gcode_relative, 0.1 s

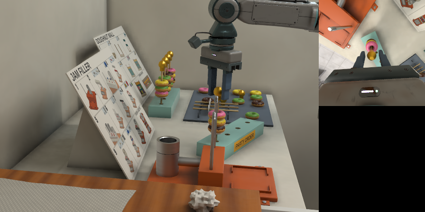R 642 291 177, 0 -3 -100, 52 -86 2, 41. Base. Camera 923 1522 485, -9 -96 -27, -100 9 2

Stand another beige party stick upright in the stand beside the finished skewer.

G91 G1 X0.1 Y-0.4 Z3.9 A0.2 B0.0 C0.0 S41.0
